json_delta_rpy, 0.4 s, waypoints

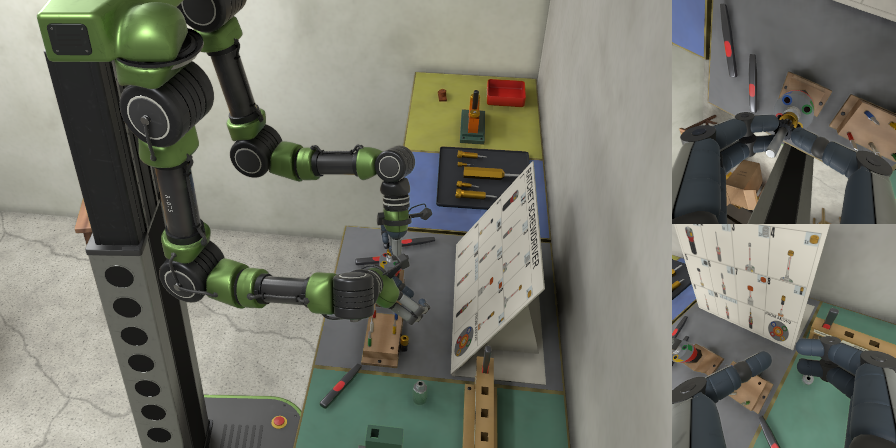R 520 -200 1102, 70 32 -64, 42 -91 0, 23, tips 0 -21 130, 12 20 130, -12 20 130. L 472 85 1007, -6 28 -96, 16 -95 -28, 11, tips 0 16 129, 12 -14 131, -12 -12 131. Base. Camera 424 -1361 2223, -4 78 -62, 100 4 -2

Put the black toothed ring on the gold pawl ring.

{"right": {"position": {"x": -0.1, "y": -0.2, "z": 0.0}, "thumb": {"thumb_x": 0.0, "thumb_y": 0.1, "thumb_z": 0.1}, "index": {"index_x": 0.0, "index_y": 0.1, "index_z": -0.1}, "middle": {"middle_x": 0.0, "middle_y": 0.1, "middle_z": -0.1}}, "left": {"position": {"x": 0.3, "y": -0.2, "z": -10.6}, "rotation": {"roll": -0.1, "pitch": -0.2, "yaw": 0.0}, "grip": 0.00, "thumb": {"thumb_x": 0.0, "thumb_y": -1.9, "thumb_z": -1.3}, "index": {"index_x": 0.0, "index_y": 2.8, "index_z": -1.2}, "middle": {"middle_x": 0.0, "middle_y": 2.5, "middle_z": -1.1}}, "base": {"forward": 0.1, "left": -0.1, "turn_left": 0.0}}
